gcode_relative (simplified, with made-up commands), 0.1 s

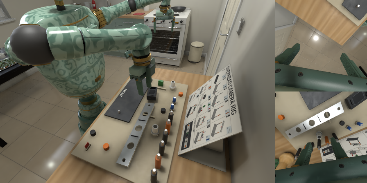R 510 -129 260, 8 -2 -100, 22 97 0, 50. L 434 452 323, -1 7 -100, -94 -35 -1, 110. Base. Camera 677 -558 632, -33 69 -64, 92 38 -5

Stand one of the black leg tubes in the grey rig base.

T1 G91 G1 X12.8 Y-13.0 Z-12.4 A-0.2 B-1.0 C-2.1 S50.5
